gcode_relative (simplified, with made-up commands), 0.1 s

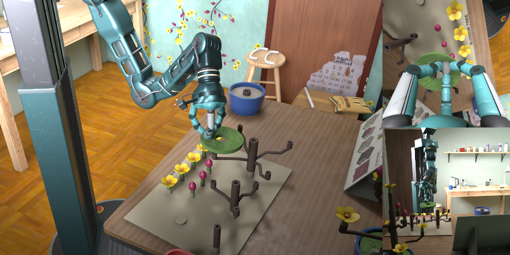R 371 -234 198, -1 -1 -100, -3 100 -1, 17, tips 0 -17 151, 14 8 151, -15 8 151. Base. Camera 248 -1156 824, 7 83 -55, 100 -8 0

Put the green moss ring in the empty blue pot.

G91 G1 X15.0 Y19.2 Z2.6 A0.1 B0.2 C4.0 S2.1
M100 (index) 0.3 -1.1 -0.1
